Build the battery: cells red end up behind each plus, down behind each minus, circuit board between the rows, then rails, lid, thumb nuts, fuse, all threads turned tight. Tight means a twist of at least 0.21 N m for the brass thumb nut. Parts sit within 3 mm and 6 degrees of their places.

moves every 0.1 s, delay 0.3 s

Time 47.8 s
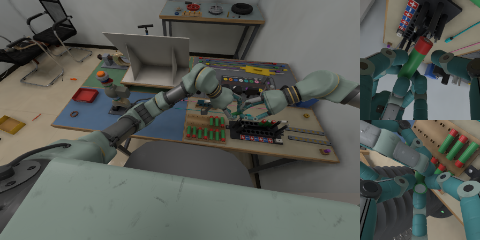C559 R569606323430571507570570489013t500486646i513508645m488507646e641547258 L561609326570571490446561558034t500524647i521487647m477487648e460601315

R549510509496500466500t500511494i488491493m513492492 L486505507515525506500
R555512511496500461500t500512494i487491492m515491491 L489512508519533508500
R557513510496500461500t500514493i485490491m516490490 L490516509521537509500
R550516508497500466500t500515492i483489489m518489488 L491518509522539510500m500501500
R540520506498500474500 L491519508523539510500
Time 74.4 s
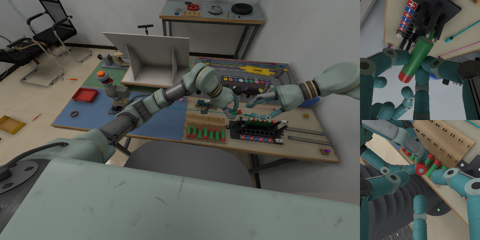C559 R574599322430571510570571490033t500476646i521512647m479512647e643545253 L562610327570571490446561558010t500511644i520489646m494500644e459599317

hold
hold
hold
R496501500
R493503501499500499500e497498509
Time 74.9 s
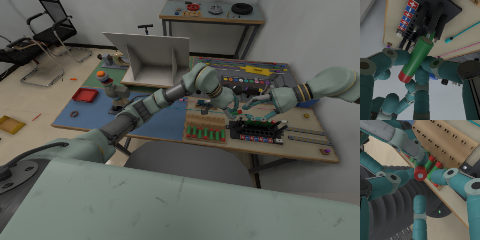C559 R573601322430571510570571490033t500476646i521512647m479512647e643546253 L562610327570571490446561558010t500511644i520489646m494500644e459599317

R490506502e496498513 Le503503498
R488507503498499499500t500503501i496498500m504498500
R489508502t500504501i495497500
R491505502499500499500t500504500i495497500m504498500
Rt500506500i495497500m504498500 Lm514502492
R497500499500500499500t500506500i495497500m504498500 Li483510491
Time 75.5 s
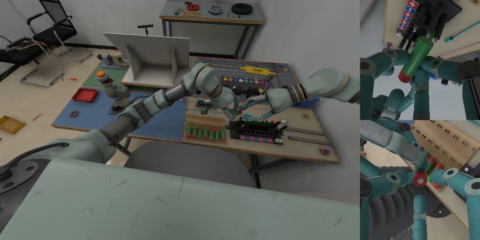C559 R570604323431571508571570489032t500476646i521512647m479512647e641545257 L562610327570571490446561558010t500511644i520489646m494500644e460599317

Rt500505500i495497500m504497500
Rt500506500i495497500m504497500
R498499499t500501500i499500500m502499500 Li483508492m514505492
Rt500507497i491495495m508496496 Lt500493497
Rt500512493i484491489m515491490 Lt500498498i487506494m507501495
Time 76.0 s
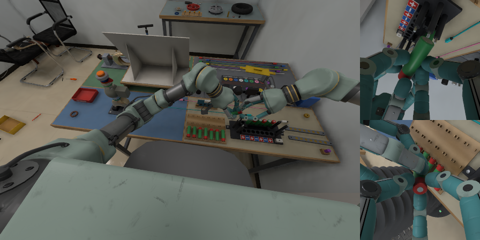C559 R568605324431572507571569489017t500484647i514508647m485509647e641545259 L562609327570571490446561558010t500511644i521490646m494500644e460599317

Rt500517490i478488485m520488486 Lt500507501i494501498m494493500
Rt500516491i480488486 Lt500513502i500498500m486488502
Ri480489487m519489488 Lt500514503m484487502
Lt500510502i501498500m485488502
Lt500503501i500499500m490491502
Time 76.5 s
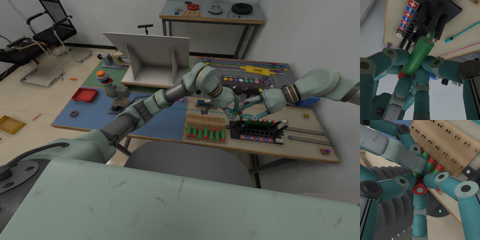C559 R568605324431572507571569489012t500486646i512507646m487508646e641545259 L562609327570571490446561558014t500514644i521489646m492499644e460599317

Lm493492502
hold
hold
Li498501500m499495502
Ri482488488 Lm500495502
